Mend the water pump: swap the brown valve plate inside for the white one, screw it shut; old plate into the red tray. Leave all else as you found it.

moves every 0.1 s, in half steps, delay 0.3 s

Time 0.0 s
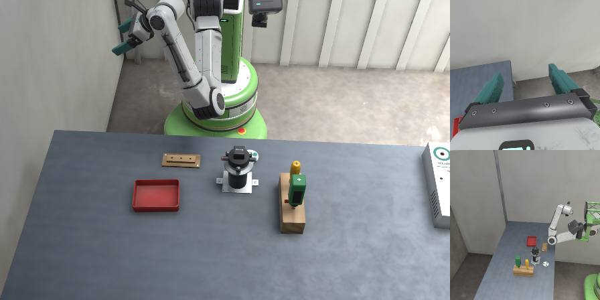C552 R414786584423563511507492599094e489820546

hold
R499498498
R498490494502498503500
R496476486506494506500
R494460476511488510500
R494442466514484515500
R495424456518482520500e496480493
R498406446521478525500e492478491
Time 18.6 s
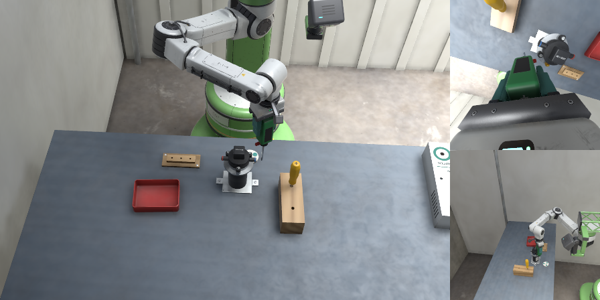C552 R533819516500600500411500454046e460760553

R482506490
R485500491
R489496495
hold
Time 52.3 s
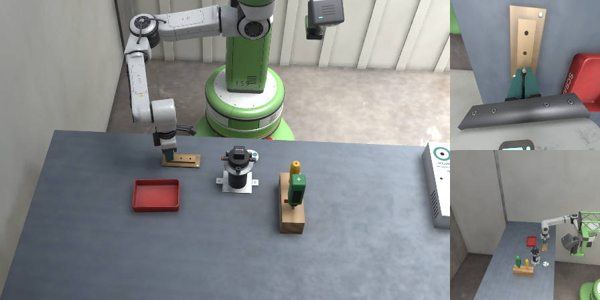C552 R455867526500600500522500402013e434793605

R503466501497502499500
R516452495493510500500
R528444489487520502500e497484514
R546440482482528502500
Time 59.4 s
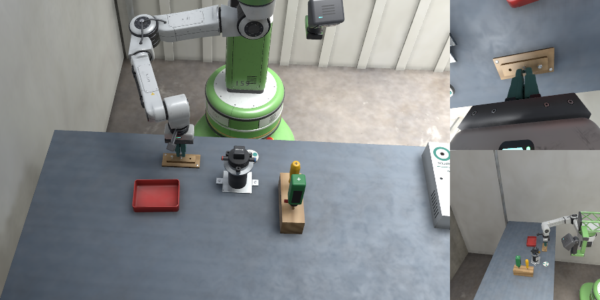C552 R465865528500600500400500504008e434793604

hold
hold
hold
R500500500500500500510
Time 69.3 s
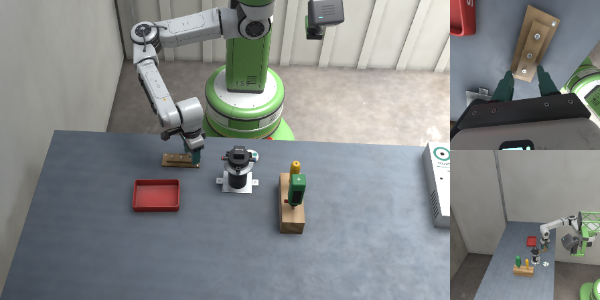C552 R475867527500600500454500589053e435796598

R500482500
R500464500498496501500
R502446499494486506500
R504436495489476509500
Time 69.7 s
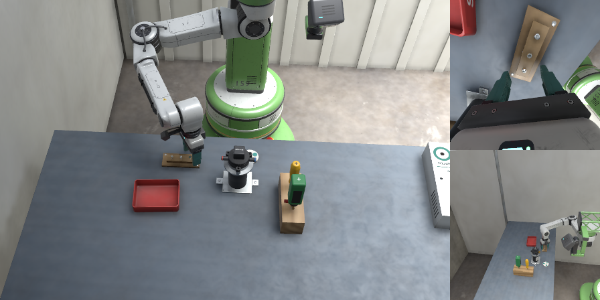C552 R475867527500600500454500589062e435796598

R509426492486470512500
R514422488486468512500e499456498
R522420483488466510500
R529422479488464510500
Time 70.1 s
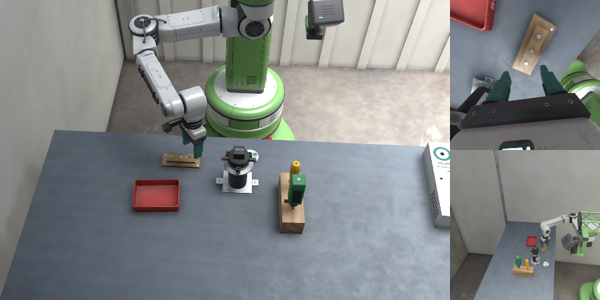C552 R475855526495600494443502582062e434789599

R538426475487464509500
R543430471488464508500
R553434468490464507500
R559438466490464507500
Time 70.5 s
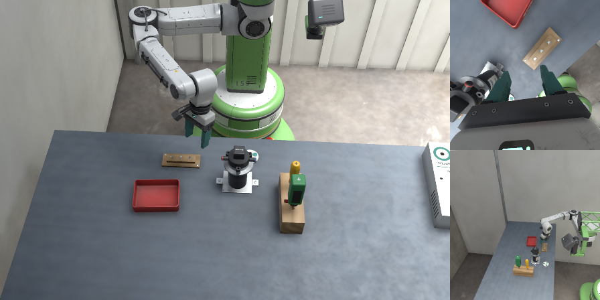C552 R480838523490598483424504565062e435779598

R566446462492462505500
R572454460493462504500
R575464458493462504500
R578474458493464504500
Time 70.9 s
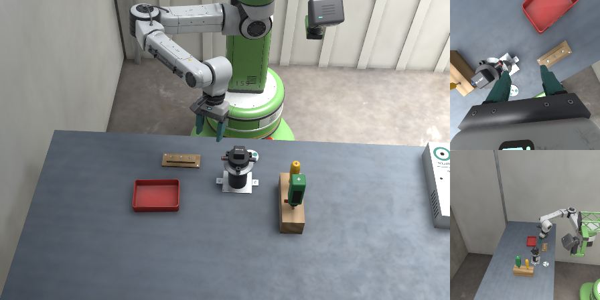C552 R492824516491596473410504543062e437771590

R570490464495468503500
R557508470498472504500
R535532480499482503500
R516550492498490501500
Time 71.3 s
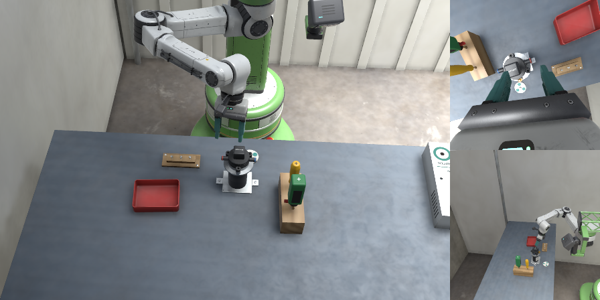C552 R508818507496594467401502517062e443767577

R504552499
R500544500
R500534500
R500524500
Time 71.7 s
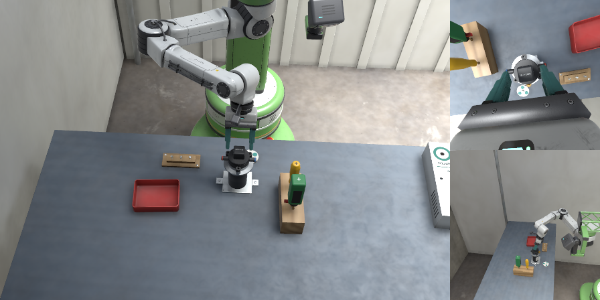C552 R514824503498594466400500505062e446770569

R501512502
hold
hold
hold
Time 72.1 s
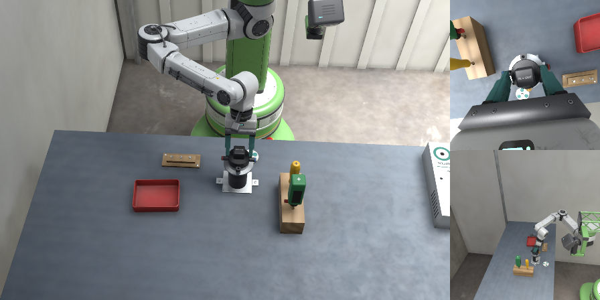C552 R514832503498594466400500505062e446774568

R500500500500498500460
R500500500500498500460
R498500501500500500460
hold
R500498500500500500460
R500498500500500500460
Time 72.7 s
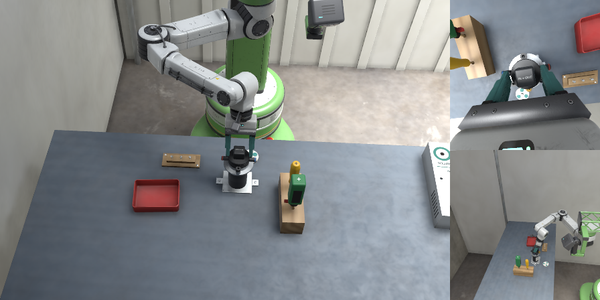C552 R514832503499594466400500504062e446774568

R500500500500500500460
R500500500
hold
hold
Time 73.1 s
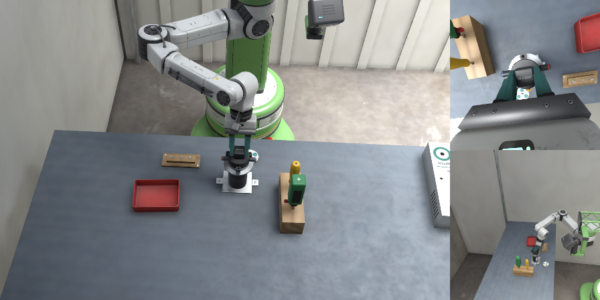C552 R514832503499594466400500504036e446774568

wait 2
R500482500
R500464500
R498448497
R491444489
R475446466
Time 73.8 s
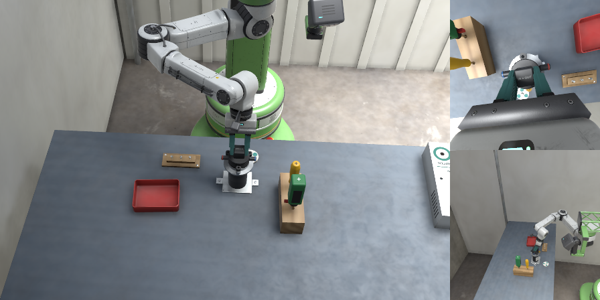C552 R514830503499594466400500504035e446774568

R458456444
R446480425
R441506417
R443536420
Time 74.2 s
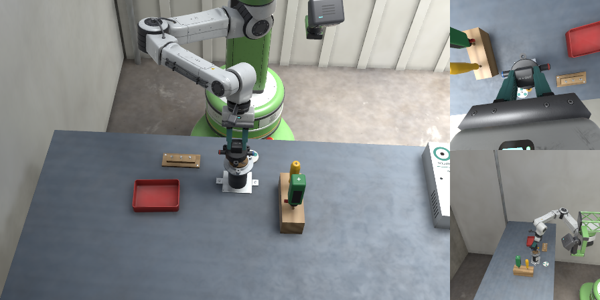C552 R510819498499594466400500504035e446768569

R449560430
R459580445
R468594459
R479604471
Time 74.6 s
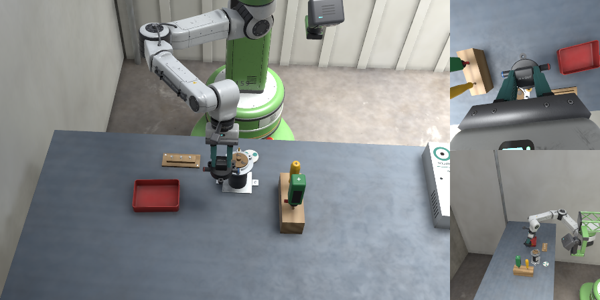C552 R499822482499594466400500504035e447771566

R487606480
R492600488e503566498
R496590493e504560499
R499570498e504542499
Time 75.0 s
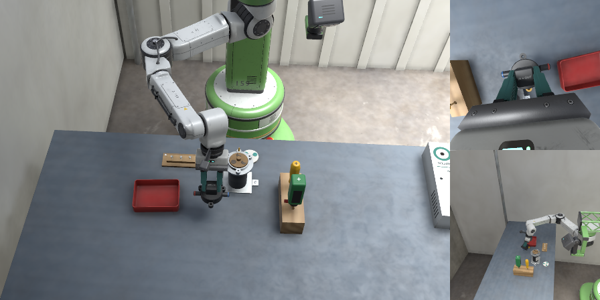C552 R492842474499594466400500504035e448783563

R500550500
R501530502
R501518502
hold
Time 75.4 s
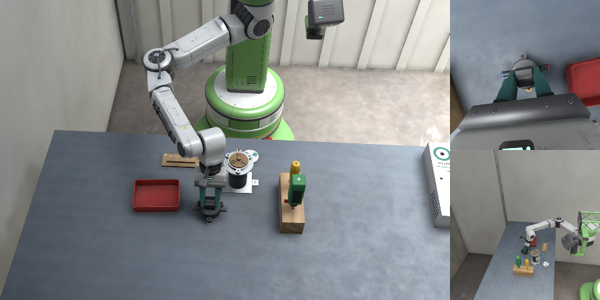C552 R491860472499594466400500504035e449794563

R500502500
hold
hold
R500498500500500500515
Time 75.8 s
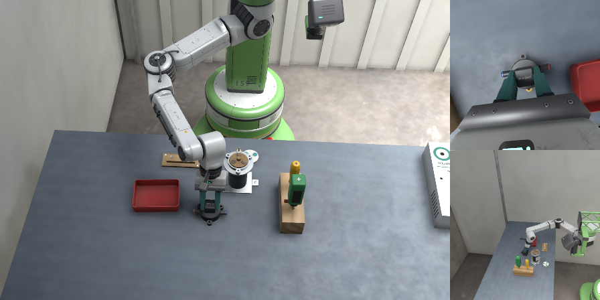C552 R491863472499594466400500504035e450797563

hold
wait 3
R501500502
R501498502
R500482500
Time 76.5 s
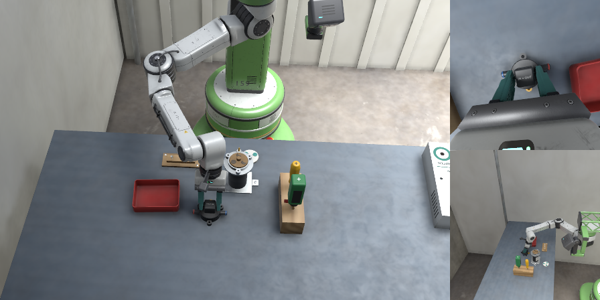C552 R491863472499594466400500504049e450797562

R500462500
R502440503
R505422508
R513410520
